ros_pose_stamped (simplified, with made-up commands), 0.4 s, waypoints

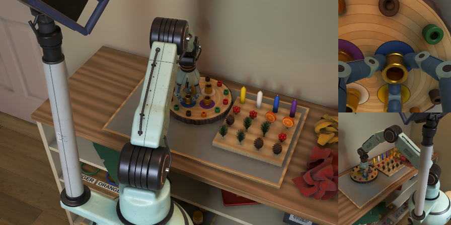R 552 137 64, 1 0 -100, 16 99 0, 25, tips 0 -20 146, 19 10 146, -18 10 146. Base. Camera -690 -456 1258, 64 35 -68, 45 -89 -4
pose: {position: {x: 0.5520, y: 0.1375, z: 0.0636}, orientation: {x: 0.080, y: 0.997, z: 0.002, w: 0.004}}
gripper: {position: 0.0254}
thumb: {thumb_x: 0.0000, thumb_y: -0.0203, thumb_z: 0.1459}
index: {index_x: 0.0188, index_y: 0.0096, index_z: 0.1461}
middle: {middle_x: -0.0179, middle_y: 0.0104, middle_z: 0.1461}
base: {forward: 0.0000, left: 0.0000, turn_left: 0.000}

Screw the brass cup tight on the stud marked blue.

pose: {position: {x: 0.5518, y: 0.1374, z: 0.0635}, orientation: {x: 0.505, y: 0.863, z: 0.003, w: 0.001}}
gripper: {position: 0.0109}
thumb: {thumb_x: 0.0000, thumb_y: -0.0115, thumb_z: 0.1422}
index: {index_x: 0.0058, index_y: 0.0041, index_z: 0.1407}
middle: {middle_x: -0.0068, middle_y: 0.0034, middle_z: 0.1408}
